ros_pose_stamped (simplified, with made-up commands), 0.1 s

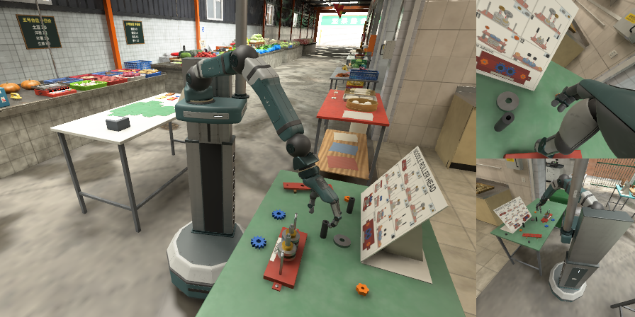R 545 523 129, -1 0 -100, 70 72 -1, 63, tips 15 8 124, 24 86 125, 6 86 125. Base. Camera 1241 354 652, -89 -13 -44, -15 99 1
pose: {position: {x: 0.5448, y: 0.5225, z: 0.1289}, orientation: {x: -0.377, y: -0.926, z: 0.002, w: 0.002}}
gripper: {position: 0.0632}
thumb: {thumb_x: 0.0153, thumb_y: 0.0078, thumb_z: 0.1244}
index: {index_x: 0.0238, index_y: 0.0860, index_z: 0.1254}
middle: {middle_x: 0.0059, middle_y: 0.0861, middle_z: 0.1252}
base: {forward: 0.0000, left: 0.0000, turn_left: 0.000}

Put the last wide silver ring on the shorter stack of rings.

pose: {position: {x: 0.5450, y: 0.5222, z: 0.1201}, orientation: {x: -0.377, y: -0.926, z: 0.002, w: 0.002}}
gripper: {position: 0.0634}
thumb: {thumb_x: 0.0154, thumb_y: 0.0079, thumb_z: 0.1244}
index: {index_x: 0.0238, index_y: 0.0859, index_z: 0.1249}
middle: {middle_x: 0.0059, middle_y: 0.0860, middle_z: 0.1252}
